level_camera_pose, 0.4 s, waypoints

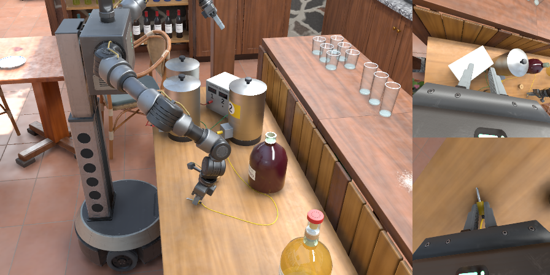R -37 1165 1276, -31 94 14, 41 0 91, 14. L 78 720 2054, 58 79 -20, -3 -22 -97, 34. Base. Camera 1180, 0 56 83, 100 0 0
R491791569469594514541500591014 L520680763558579480497478403034 B500500500

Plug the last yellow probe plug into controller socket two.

R505777582488599501504500600000
